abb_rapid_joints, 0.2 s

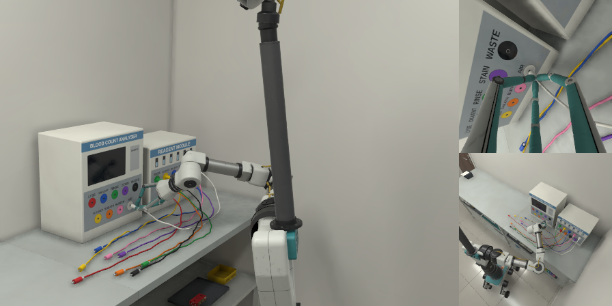R joints 79 92 -56 117 -124 64 53, 628 -498 983, 77 -27 -58, -53 23 -81, 4, tips 0 -7 199, 8 5 200, -8 5 199. Torso joints 223. Base. Camera -2 1280 1660, 15 -96 -23, -98 -17 6
MoveAbsJ [79.5,91.5,-56.3,116.8,-123.9,63.7,53.3], vmax, fine, tool0;
g_MoveTo 4.1;
Set_thumb [0.0,-6.8,198.6];
Set_index [7.6,5.0,199.6];
Set_middle [-8.4,4.6,199.2];
Set_torso [222.8];
Set_base [0.0,0.0,0.0];

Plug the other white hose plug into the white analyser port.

MoveAbsJ [79.5,90.3,-56.1,114.9,-124.0,63.7,52.2], vmax, fine, tool0;
g_MoveTo 0.0;
Set_thumb [0.0,2.9,195.2];
Set_index [-6.1,-3.8,193.7];
Set_middle [5.5,-3.2,193.3];
Set_base [-0.1,0.0,0.0];
